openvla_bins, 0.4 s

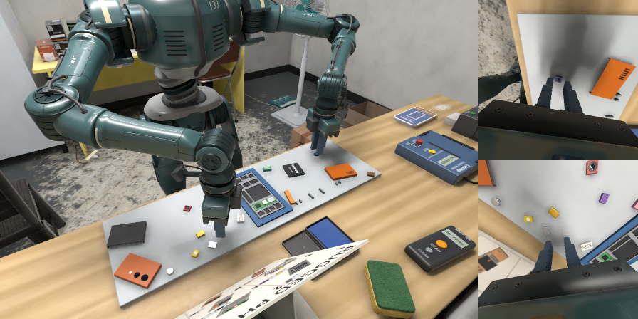R -39 149 588, 1 79 61, 10 -61 79, 23. L 251 -36 851, 0 79 61, 30 58 -75, 21. Base. Camera 533, -1 -79 -61

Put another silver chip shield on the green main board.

116 141 123 128 140 137 54 128 128 128 128 128 128 49 128 128 128
